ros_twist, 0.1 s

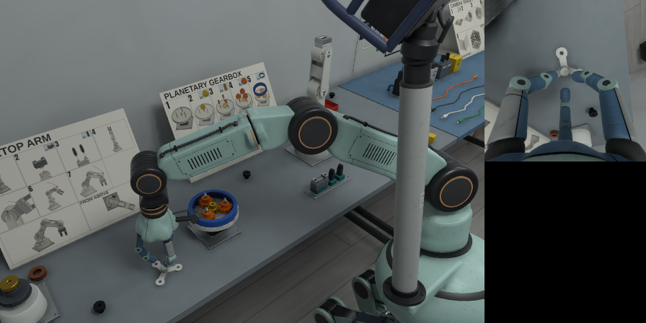R 295 590 840, 0 1 -100, -53 85 1, 27, tips 0 -22 147, 18 11 147, -18 11 147. Base. Camera -352 829 1586, 65 -49 -58, -61 -79 -1

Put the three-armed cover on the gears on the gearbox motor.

twist: {linear: {x: 0.007, y: 0.001, z: -0.066}, angular: {x: 0.00, y: 0.00, z: 0.00}}
gripper: {position: 0.027}
thumb: {thumb_x: 0.000, thumb_y: 0.000, thumb_z: 0.000}
index: {index_x: 0.000, index_y: 0.000, index_z: 0.000}
middle: {middle_x: 0.000, middle_y: 0.000, middle_z: 0.000}
cmd_vel: {linear: {x: 0.000, y: 0.000}, angular: {z: 0.00}}
